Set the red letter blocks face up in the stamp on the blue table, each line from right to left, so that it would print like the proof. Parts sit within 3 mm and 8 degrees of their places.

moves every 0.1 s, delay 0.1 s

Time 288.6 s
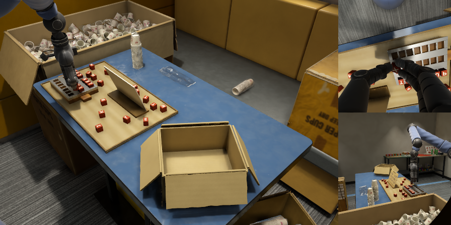C538 R401660503503600502465499594010t500483676i515511676m485520679e427528405

R490498524503535500500
R491499523503534500500e498499523
R492500519503530500500
R494502514503525500500
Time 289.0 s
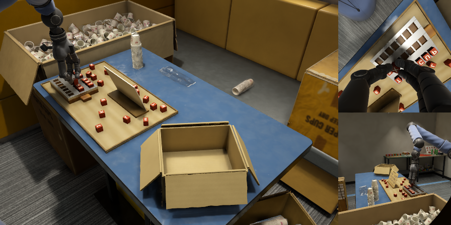C538 R397660514505600503516496599009t500483676i515510676m485520678e425526417

R496503508502518500500
R498504503501511500500
R498501501501505500500
R499499500
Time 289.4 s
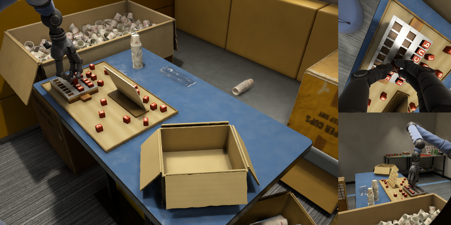C538 R396662518506600504539494592009t500483676i515510676m485520678e425527423

R499498499501500500500
hold
R499499499
R498500499502502499500
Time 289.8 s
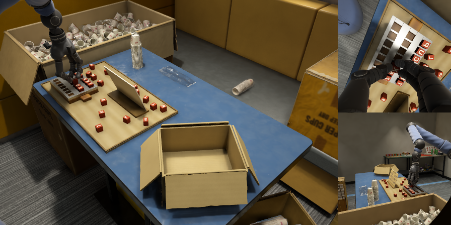C538 R396662518506600505539493592009t500483676i515510676m485520678e425527422

R498502498504504497500
R498502498m500488496
R498502499
R499503500
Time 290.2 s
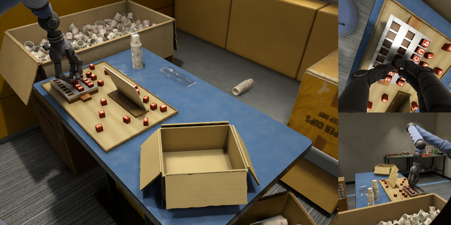C538 R396664517509599508542489590009t500483676i515510676m485520678e426528421

R499503500
R499503499
R499503499
R499503499
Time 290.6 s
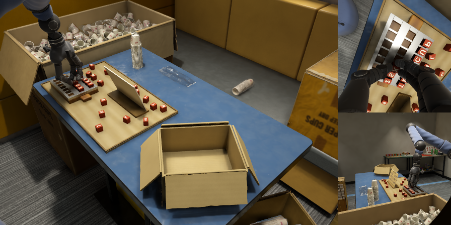C538 R396666517509599508542489590009t500483676i515510676m485520678e426529422

R499503499
hold
hold
hold
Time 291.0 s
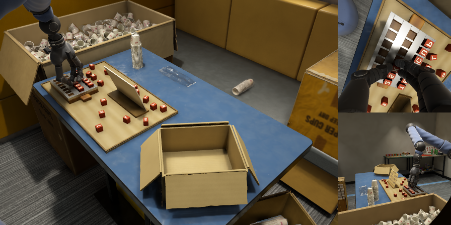C538 R396667517509599508542489590009t500483676i515510676m485520678e426530423

Rt500503499m500493498
R500499500t500499500m500499500
Rt500498500i500502500m500501500
R500498500t500498500i500503500m500503500
R499494500m500502500
